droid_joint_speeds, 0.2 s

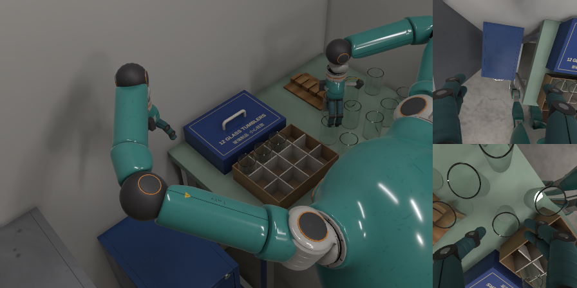R joints 88 99 -60 133 101 -83 -79, 366 -303 915, 0 0 -100, -71 70 0, 64, tips 0 -41 145, 12 40 147, -12 40 147. L joints 132 72 -89 84 -67 98 -49, 540 254 1075, 0 0 -100, 0 -100 0, 126, tips 0 75 145, 12 -74 147, -12 -74 147. Torso joints 412. Base. Camera -235 689 1968, 53 -45 -72, -70 -70 -8

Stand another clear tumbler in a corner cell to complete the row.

[-0.17, -0.07, -0.09, 0.03, -0.22, 0.15, 0.06, 0.49, 0.000, 0.000, 0.000, 0.000, 0.000, 0.000, 0.000, 0.000, 0.000, 0.00, 0.00, 0.00, 0.00, 0.00, 0.00, 0.00, 0.00, 0.000, 0.000, 0.000, 0.000, 0.000, 0.000, 0.000, 0.000, 0.000, 0.000, 0.000, 0.000, 0.00]
